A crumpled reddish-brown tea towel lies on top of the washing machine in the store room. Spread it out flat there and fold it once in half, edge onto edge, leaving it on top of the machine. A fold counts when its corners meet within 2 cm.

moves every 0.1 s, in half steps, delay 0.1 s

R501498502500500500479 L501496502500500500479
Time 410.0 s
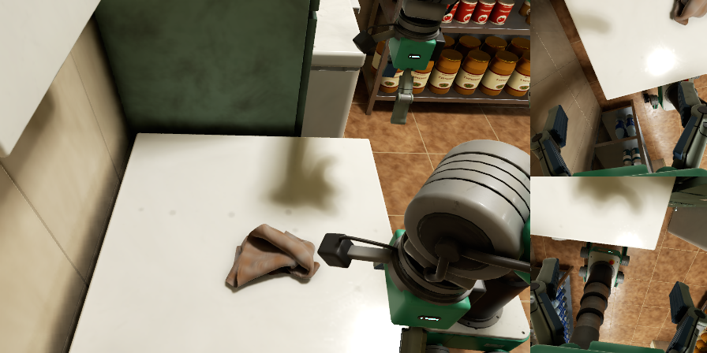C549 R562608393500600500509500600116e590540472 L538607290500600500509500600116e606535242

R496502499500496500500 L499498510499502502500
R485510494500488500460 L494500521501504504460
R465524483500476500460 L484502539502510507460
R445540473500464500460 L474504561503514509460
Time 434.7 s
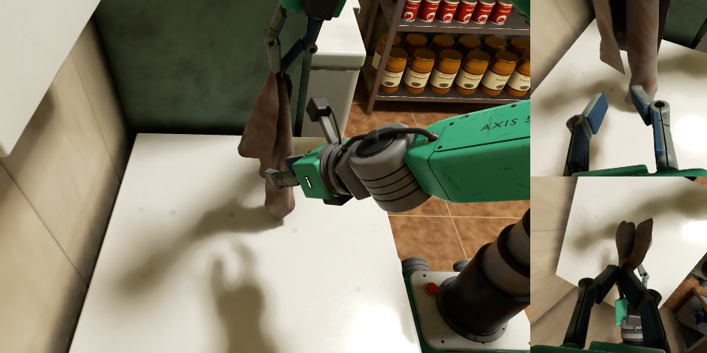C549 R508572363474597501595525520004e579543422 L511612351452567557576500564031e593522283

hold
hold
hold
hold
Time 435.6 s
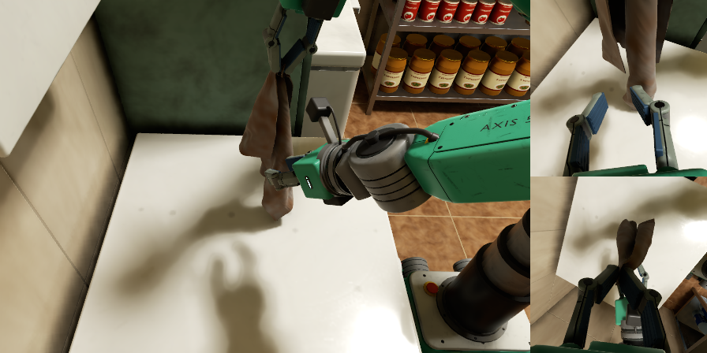C549 R508572363474597501595525520004e579543422 L511612351452567557576500564031e593522283

hold
hold
hold
hold
L500498506
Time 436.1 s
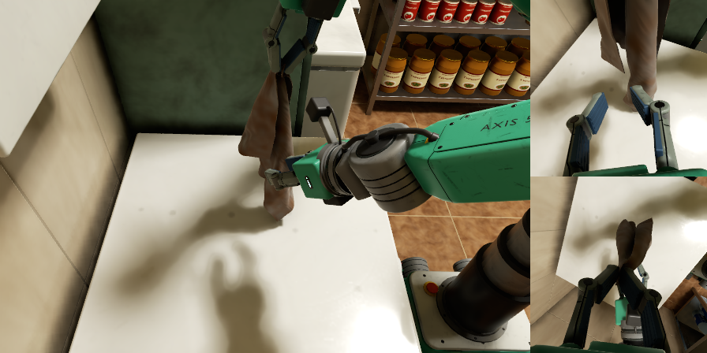C549 R508572363474597501595525520004e579543422 L511612351452567557576500564031e593522283

L496496511e494504521
L489496517e492504531
L485496522e491506540
L482496525500492500500e490508543
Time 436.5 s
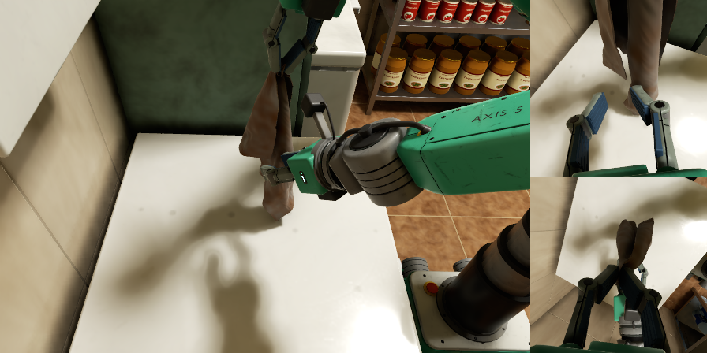C549 R508572363474597501595525520004e579543422 L509612354452567557577500564031e592523289

L479494528500484500500e492508544
L478494524500478500500e493508540
L481496516500474500500e495506536
L488496510500476500500e496506526
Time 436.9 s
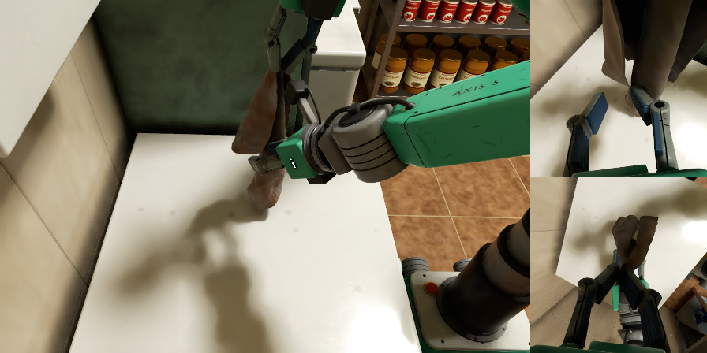C549 R508572363474597501595525520004e579543422 L503612359444567549566500576031e591523297

L493496506500482500500
hold
hold
L502498501
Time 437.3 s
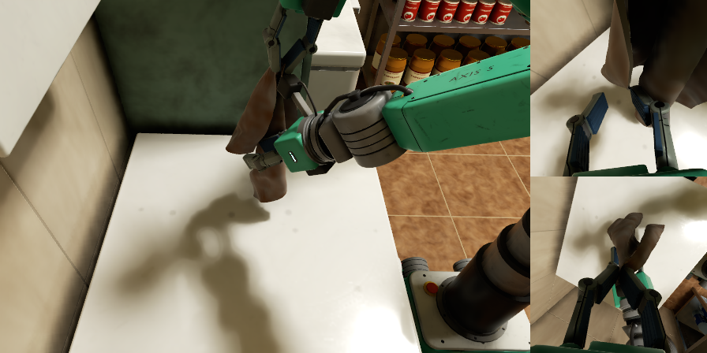C549 R508572363474597501595525520004e579543422 L502612360441567544559500581031e592524298

L502498501499500502469
L504498501
hold
hold
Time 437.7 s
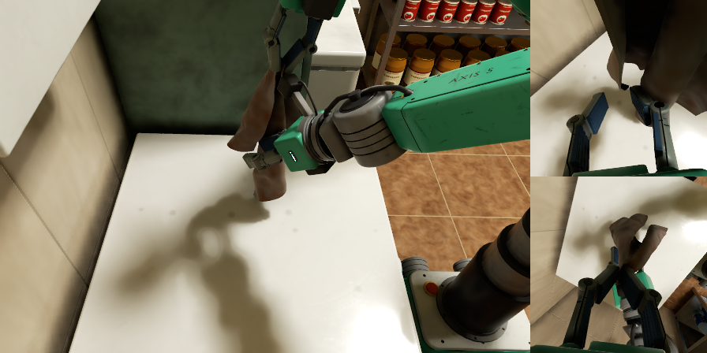C549 R508572363474597501595525520004e579543422 L502612360440567544559500581014e591524297

hold
hold
hold
hold
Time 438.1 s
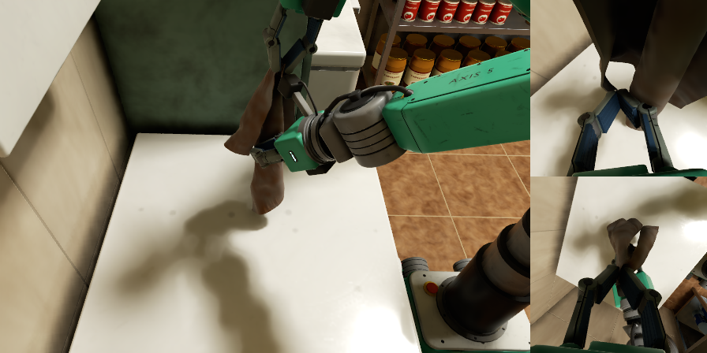C549 R508572363474597501595525520004e579543422 L502612360440567544559500581000e591524297

hold
hold
hold
L503500499
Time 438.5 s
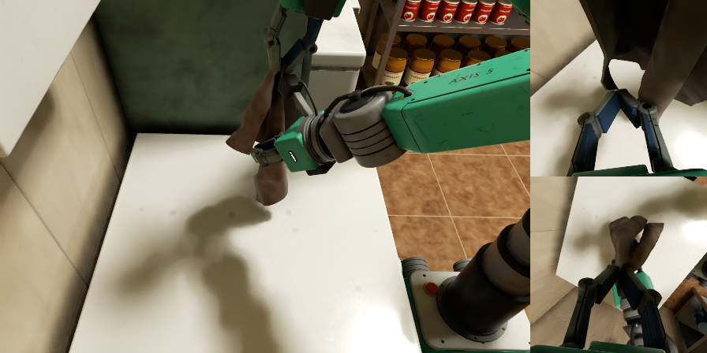C549 R508572363474597501595525520004e579543422 L502612360440567544559500581000e591524297

hold
hold
hold
hold
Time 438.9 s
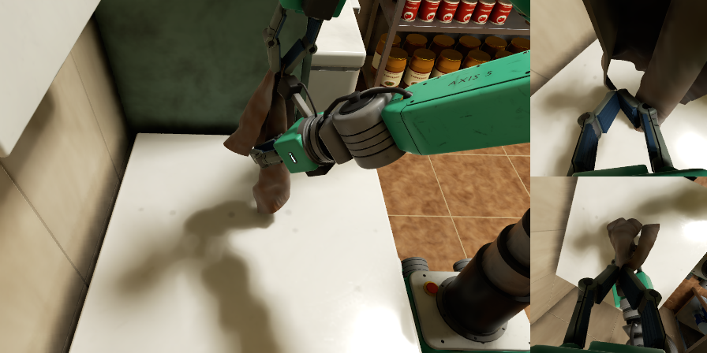C549 R508572363474597501595525520004e579543422 L502612360440567544559500581000e591524297

hold
hold
hold
hold
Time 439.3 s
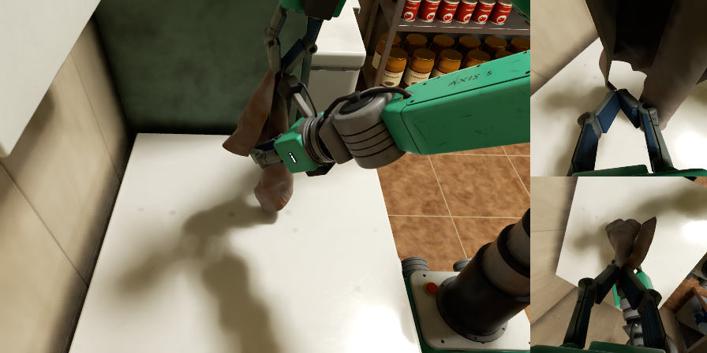C549 R508572363474597501595525520004e579543422 L502612360440567544559500581000e591524297

hold
hold
hold
hold
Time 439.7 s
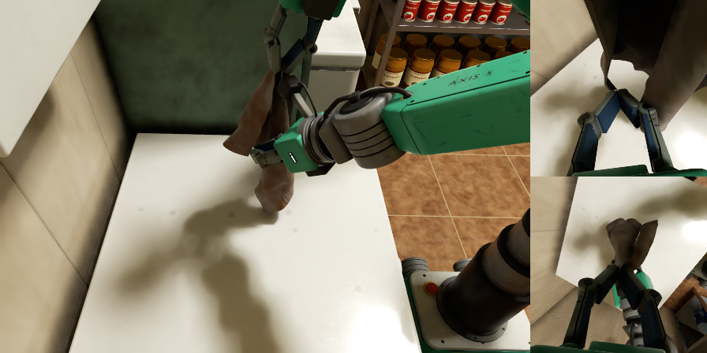C549 R508572363474597501595525520004e579543422 L502612360440567544559500581000e591524297

hold
hold
hold
hold
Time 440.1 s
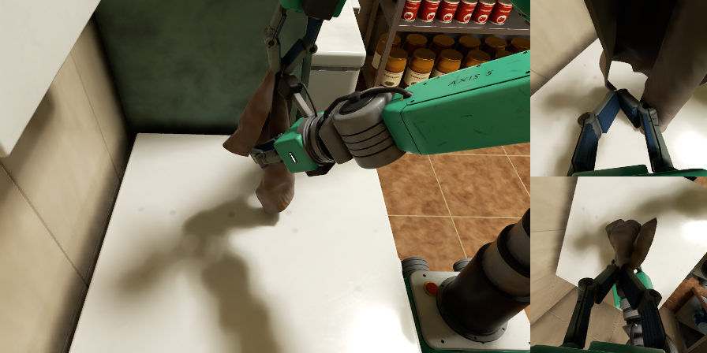C549 R508572363474597501595525520004e579543422 L502612360440567544559500581000e591524297

hold
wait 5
L504498501500500500514
hold
L503496499
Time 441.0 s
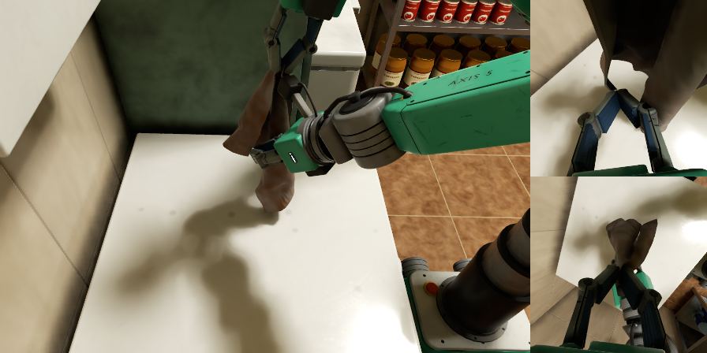C549 R508572363474597501595525520004e579543422 L502612360440567544559500580000e591524297

hold
hold
hold
L504498501500500500514
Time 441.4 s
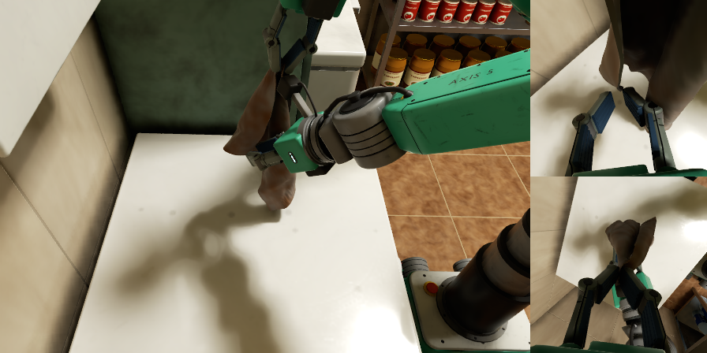C549 R508572363474597501595525520004e579543422 L502612359440567544559500581014e591524297

L503498499
L503498497500500500515
L503498497
L501498496
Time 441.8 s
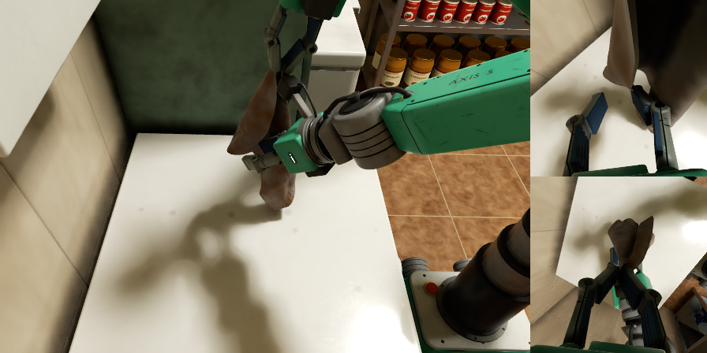C549 R508572363474597501595525520004e579543422 L502612359440567544559500581042e591524297

L501498496
L503498497
hold
L503498499
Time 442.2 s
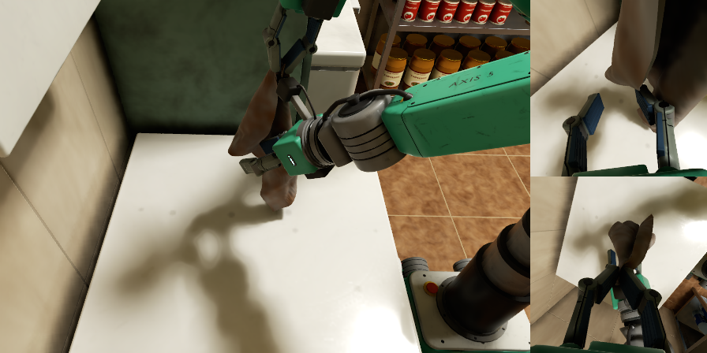C549 R508572363474597501595525520004e579543422 L502612358440567544559500581042e591524296

hold
hold
hold
hold
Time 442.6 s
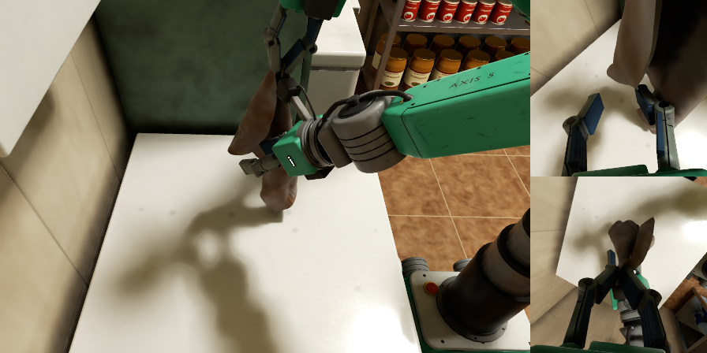C549 R508572363474597501595525520004e579543422 L501612358440567544559500580042e591524297

hold
hold
hold
hold
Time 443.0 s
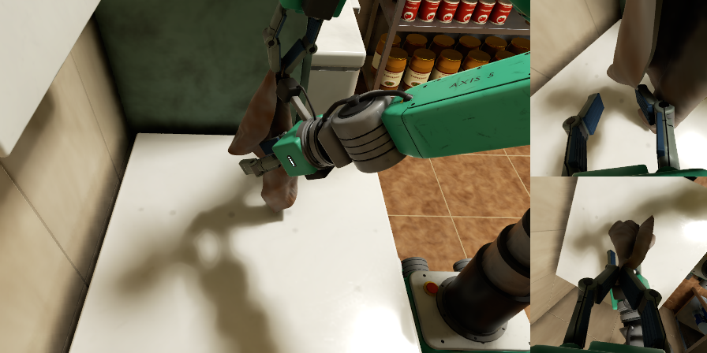C549 R508572363474597501595525520004e579543422 L501612358440567544559500580042e591524297

hold
hold
L508498501500500500496
L513498501500500500492
L519498501
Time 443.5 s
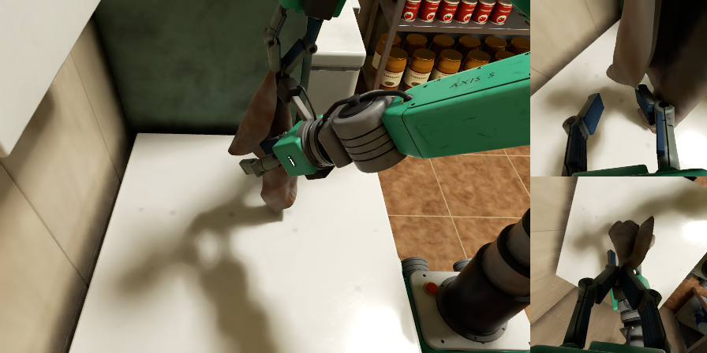C549 R508572363474597501595525520004e579543422 L502612358441567544559500580042e591524295

L525500501
L528500500
L526498499
L521496502
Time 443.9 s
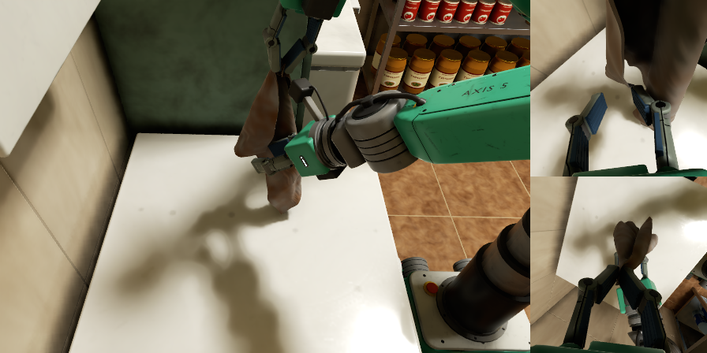C549 R508572363474597501595525520004e579543422 L507612358440567544559500580034e590525287

L516498502
hold
L504498501
hold
